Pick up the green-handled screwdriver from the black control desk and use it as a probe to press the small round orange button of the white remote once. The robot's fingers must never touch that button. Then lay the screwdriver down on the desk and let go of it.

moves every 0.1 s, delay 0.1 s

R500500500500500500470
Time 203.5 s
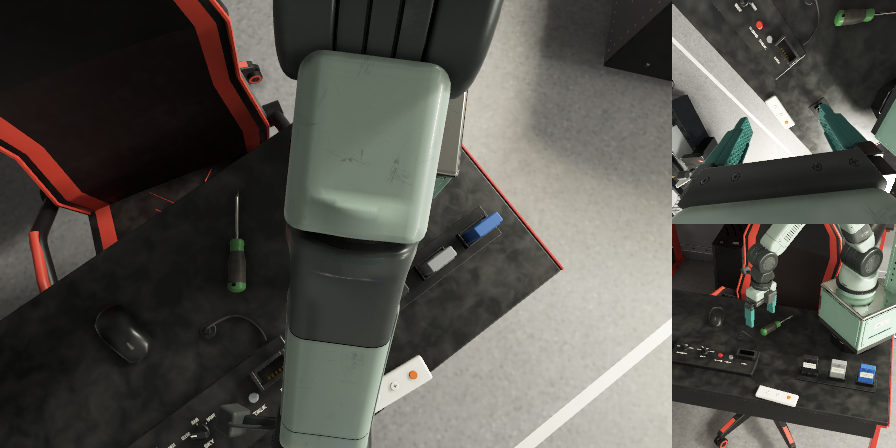C579 R497658224498600498486502599094e507551290

R498502502501498501500
R494505505502496503500
R487511511504492506500
R481516518506487509500
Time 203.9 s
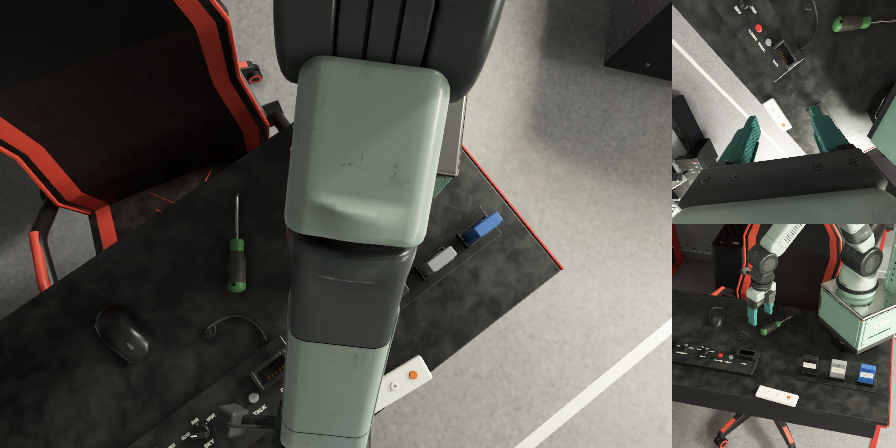C579 R495660226494600501480498598064e507551290

R476521522509483511500
R473523524510481512500
R472524524511481511500
R472524524512480510500
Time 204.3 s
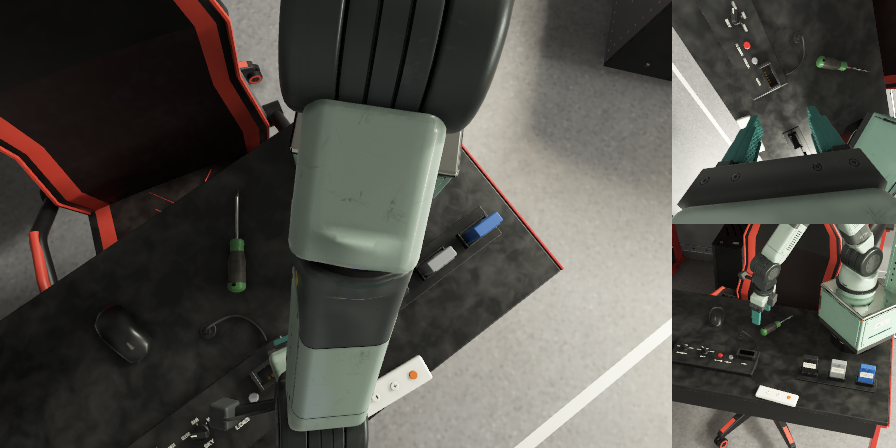C579 R484669236477597510458481589064e507553286

R473525524513480509500
R474525524513480507500
R474526522513480504500
R474528522514480501500
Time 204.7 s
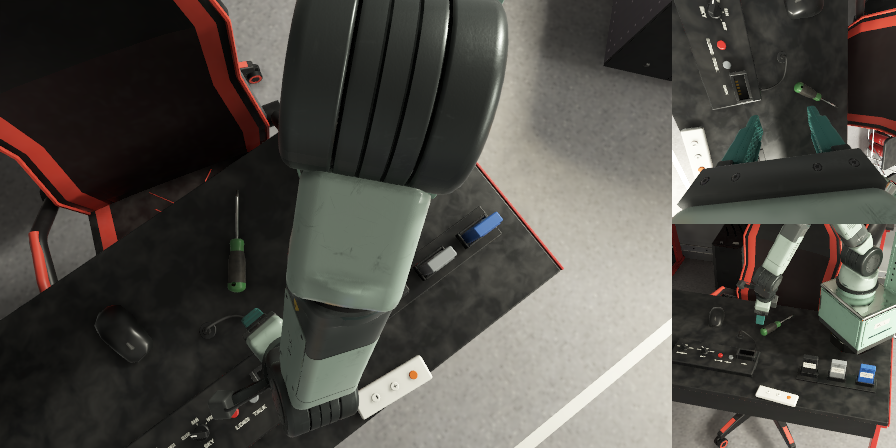C579 R473679245464591519437461568064e506558278

R476528521513481497500
R478529521513481494500
R481528519512482490500
R484527517512483487500
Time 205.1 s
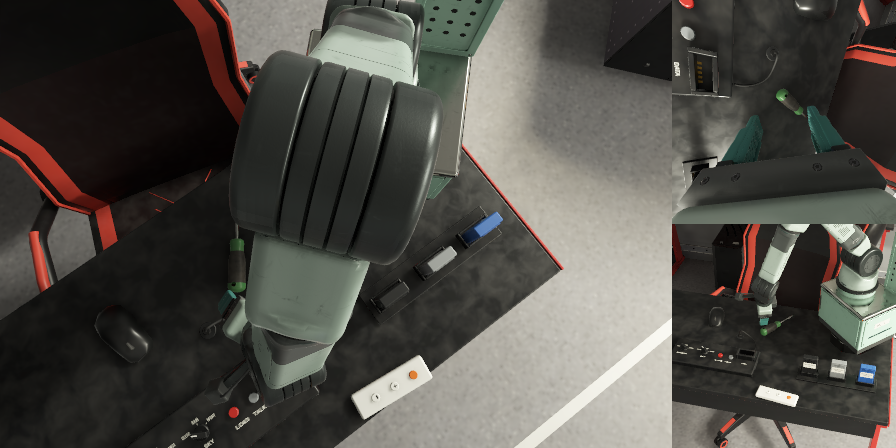C579 R464692254465590527419457539064e498565271

R485526515512485485500
R487525513512487484500
R489525513512488483500
R491523511512488482500e449526502
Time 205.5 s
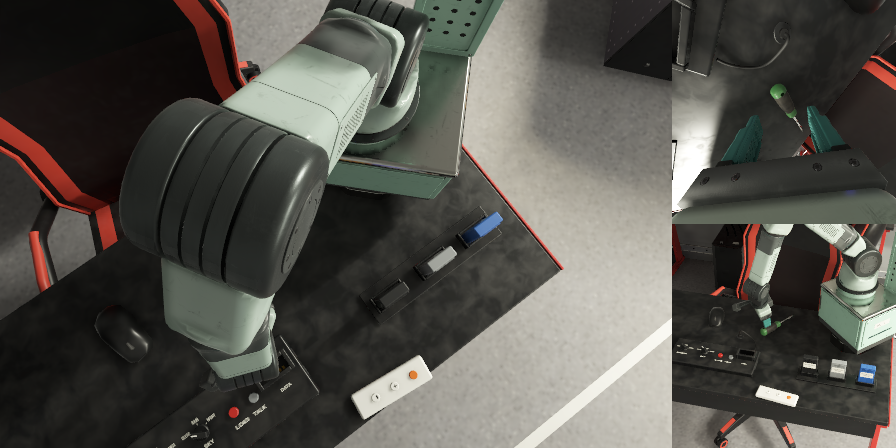C579 R459702260480591537405472516064e481574269

R492522510512489482500e444531506
R492520509512491483500e443535510
R494516508510493486500e450534513
R496511506507495490500e459528514
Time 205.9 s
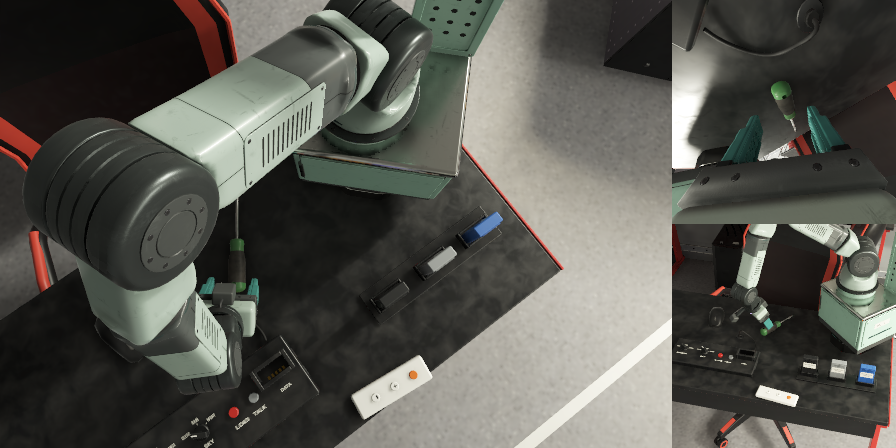C579 R456710264495587550400495499064e459587272

R498506503504497494500e474519511
R499503500e488509505
hold
hold
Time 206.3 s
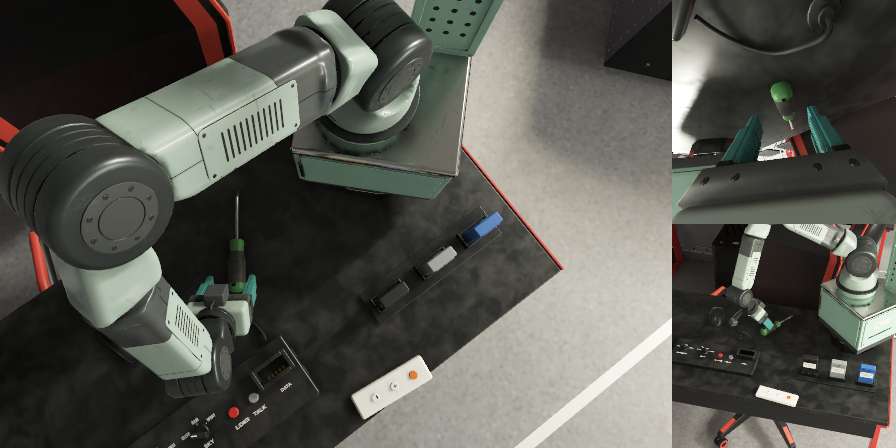C579 R455712264498585553400500497064e452592275

R500500501
R500504507e494502505
R500509513e488506509
R500517518499500500500e488510507
R499522520e491512502
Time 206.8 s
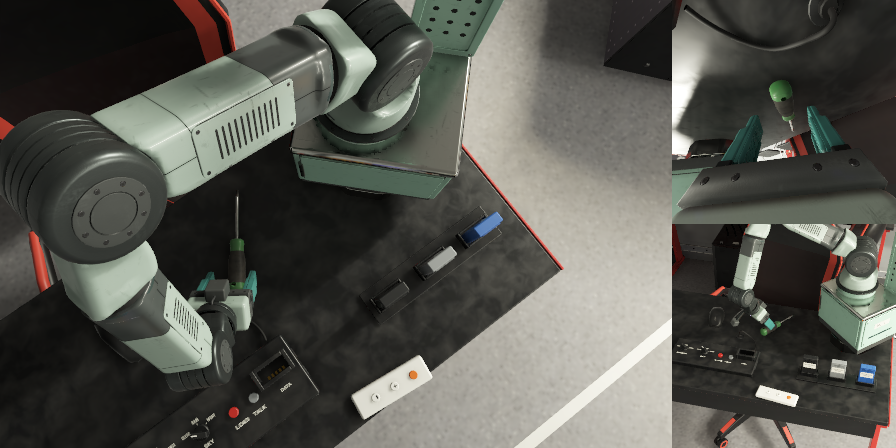C579 R455714268498585553400500497064e448594278

R499524517500499500500e494514498
R499521511
R500515505
R500509503
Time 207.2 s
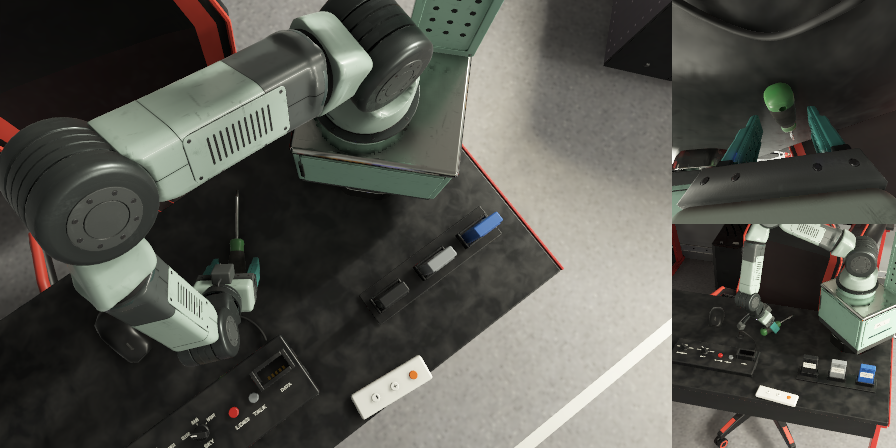C579 R455723274498585552400500496064e446600276

R500504501
hold
hold
R500500500500500500460
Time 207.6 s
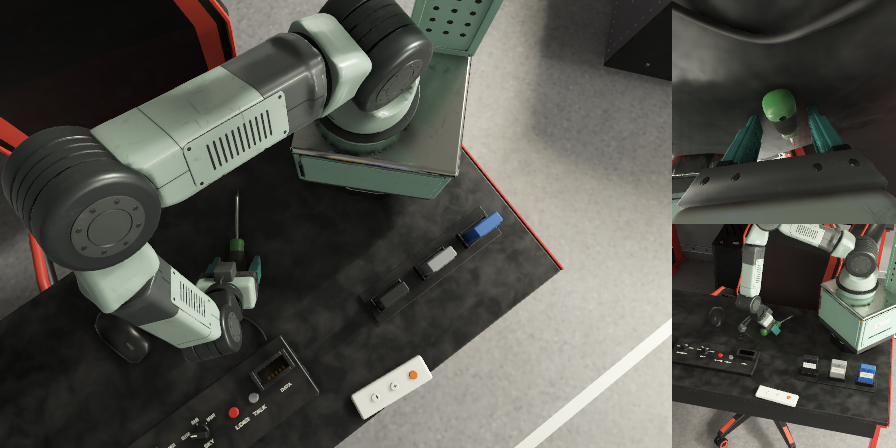C579 R455725274498585552400500496064e446601276

R500500500500500500460
R500500500500500500460
R500500500500500500460
R500500500500500500467
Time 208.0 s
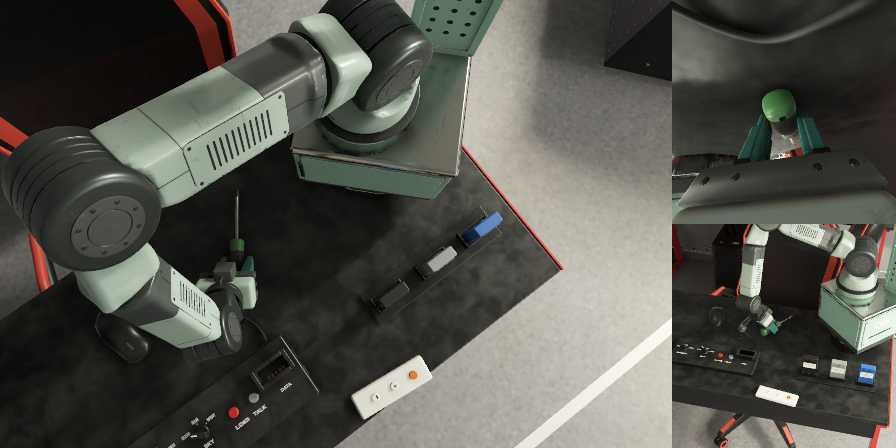C579 R455725274498585552400500496033e446601276

hold
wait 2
R500496499498499502500
R501490499496498505500
R501482498493497509500
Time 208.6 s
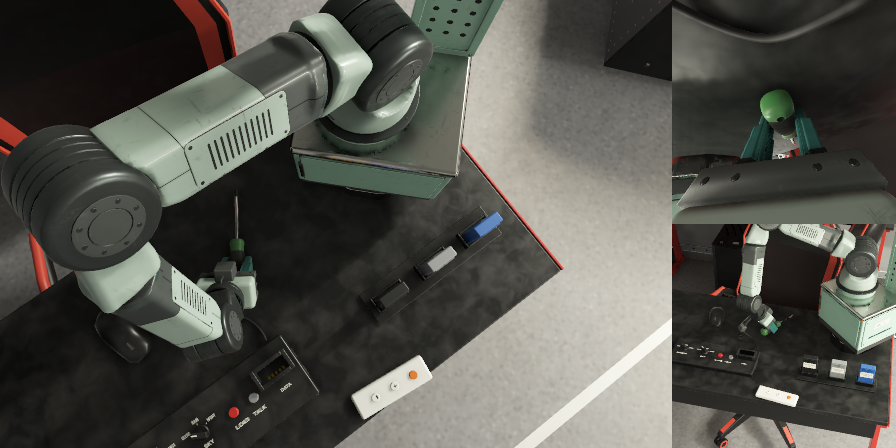C579 R455724274494587550400497494033e448598276

R502475497491496511500
R504470495489494513500
R505468494489494514500
R506467492489494514500
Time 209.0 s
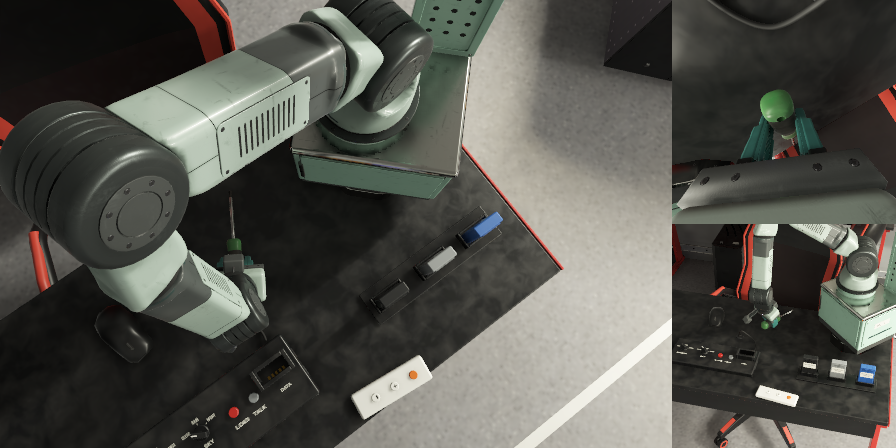C579 R456712272475590535403478489033e461581275

R507467489488495513500
R510467485487495513500
R513467482486495512500
R518468476485496510500e531475511
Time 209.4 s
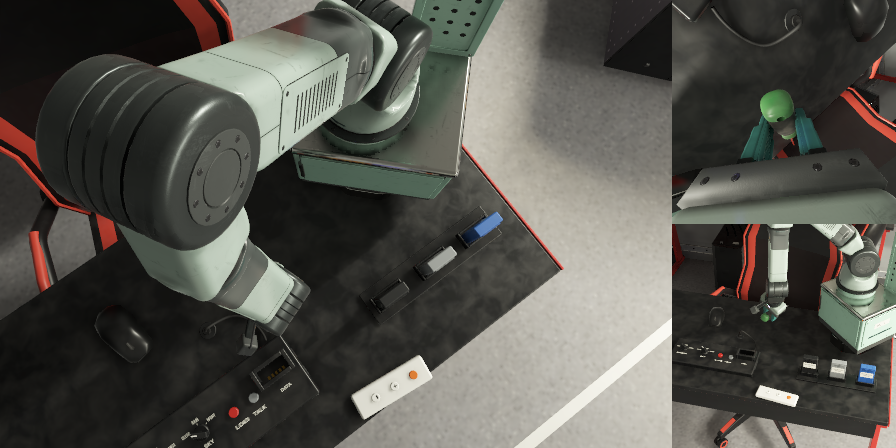C579 R460698266456589516410458488033e477567277

R523470472483497508500
R529473467482498506500
R535476462482498503500
R539481462483499499500
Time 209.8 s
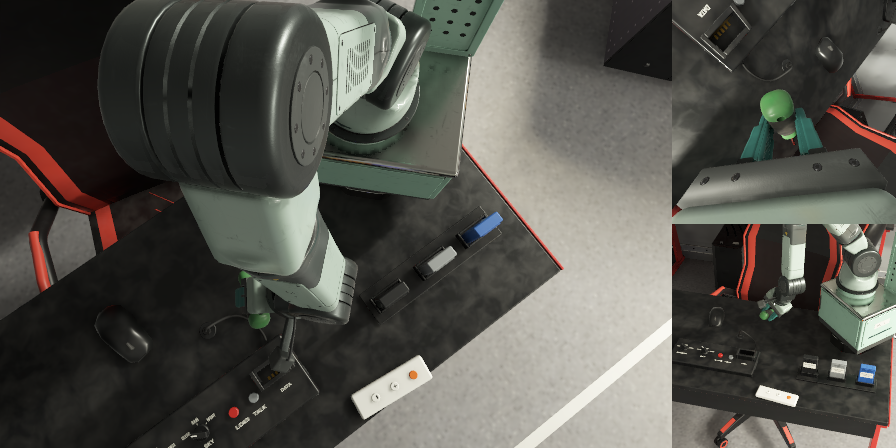C579 R472687253449585492414448497033e489560281

R542484463483500497500
R544486465485501495500
R546486465486501494500
R547486467487501493500
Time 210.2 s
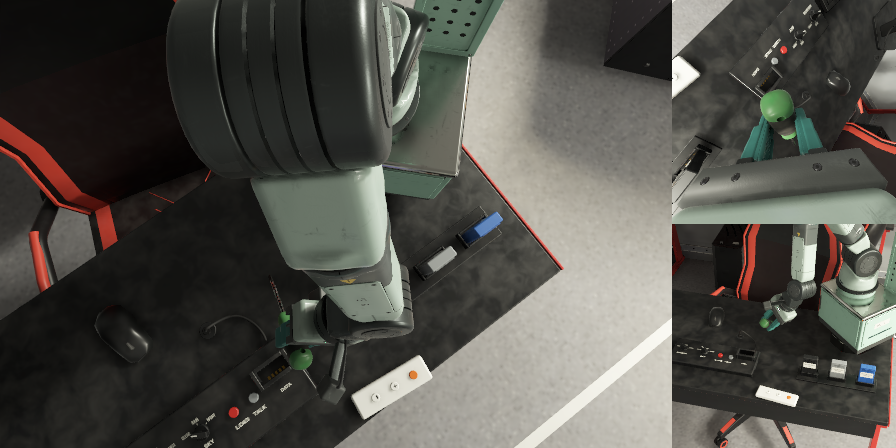C579 R489681238453585474412454509033e497557282

R549486468488501492500e512499499
R549486469489501491500
R548488469490502491500
R549491469490502491500
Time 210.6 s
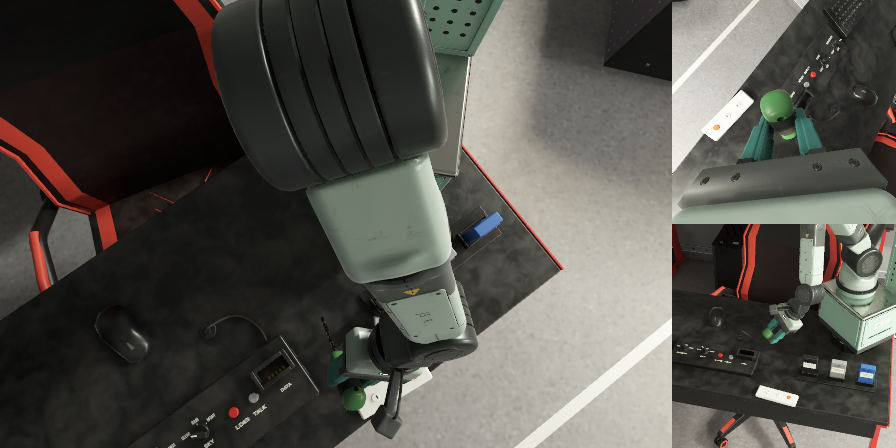C579 R510675225463584461407467517033e502557281

R550495468490502490500
R548503469489502490500
R543512473490501491500e509520474
R534520480491501492500
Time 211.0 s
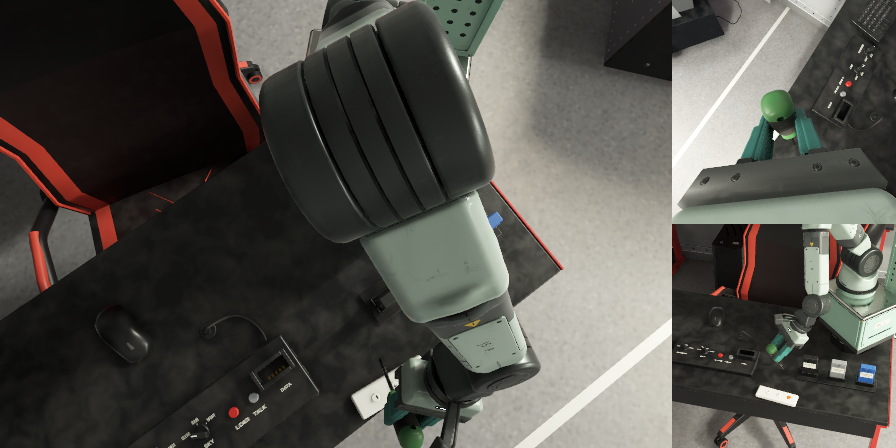C579 R529676212473582450404483524033e508562273

R523523487493501494500
R513520493495500496500
R506514497497500498500
R501507499
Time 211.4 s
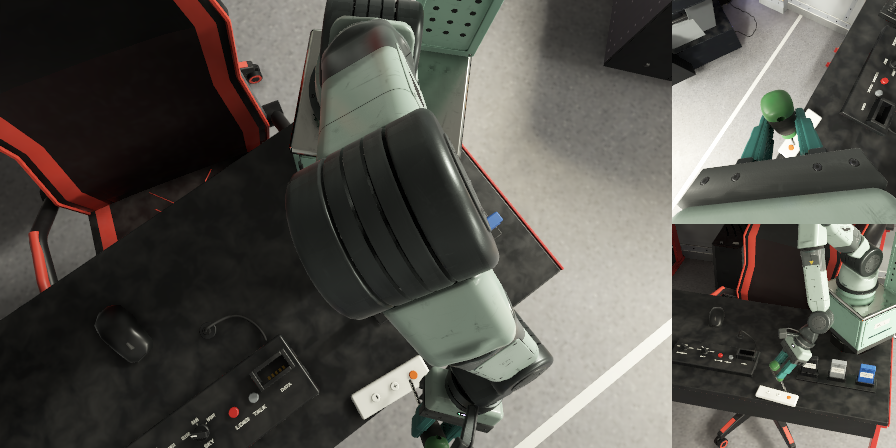C579 R536684208477579444404491525033e510570265

hold
R500500500
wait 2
R501500501
R502501502
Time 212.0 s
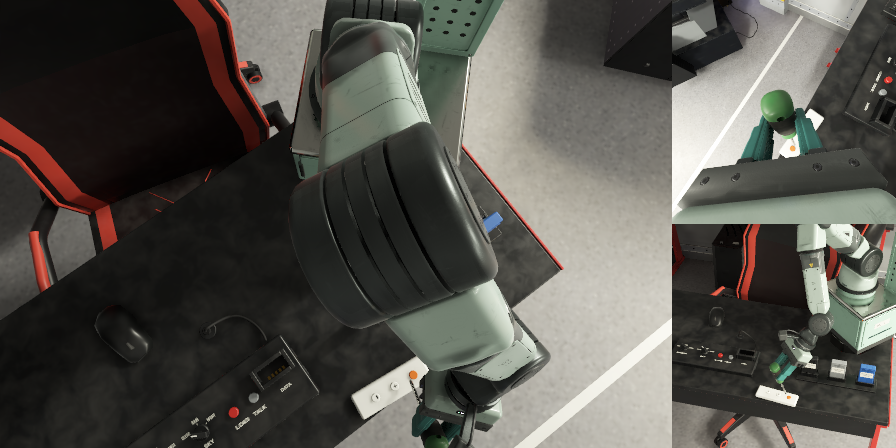C579 R536684208477579444404491526033e510570264

R502502503
R502503503
R502503503
R502503502
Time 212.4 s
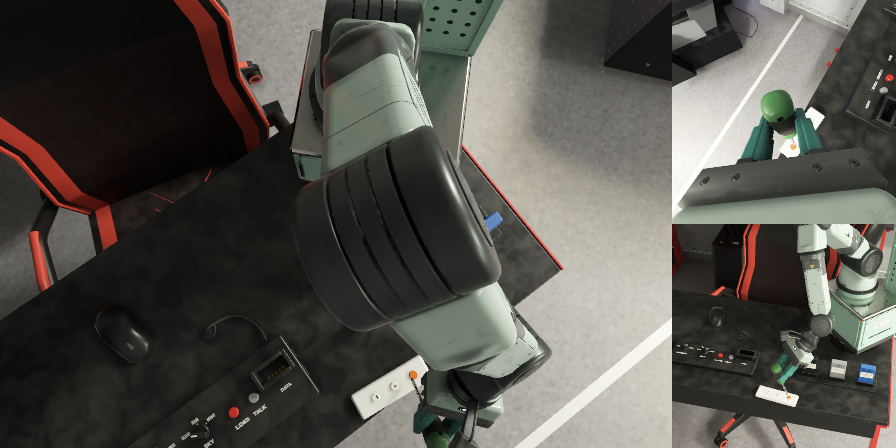C579 R537686209477579444404491526033e511571264

R501503501
R501503500
R500504500
R500504500
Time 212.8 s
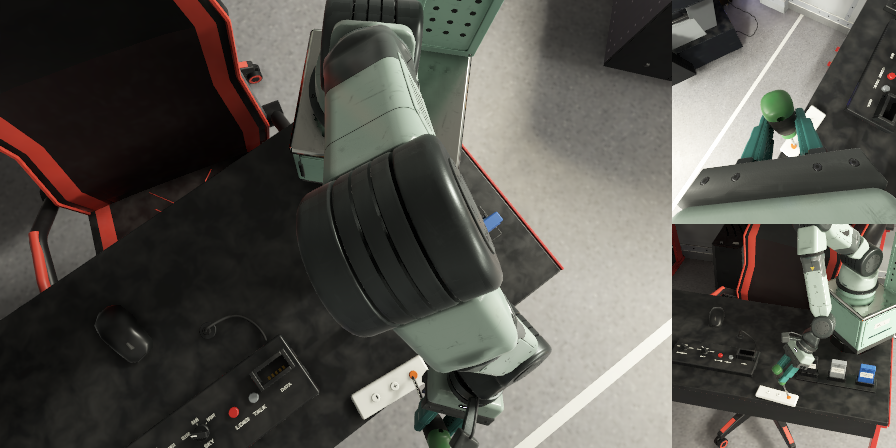C579 R538687210477579444404491526033e511572263

R500503500
R500502500
R500502500
R500502500
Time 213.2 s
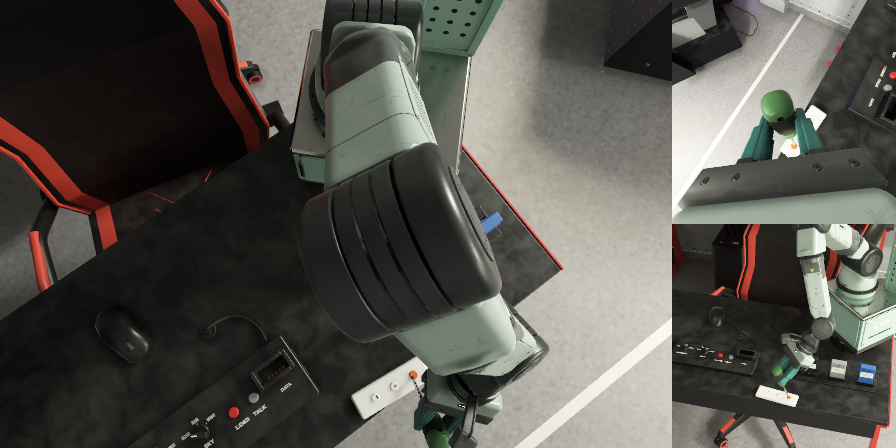C579 R538688210477579444404491526033e511573262

R500502500
R500502500
R500503500
R500500500
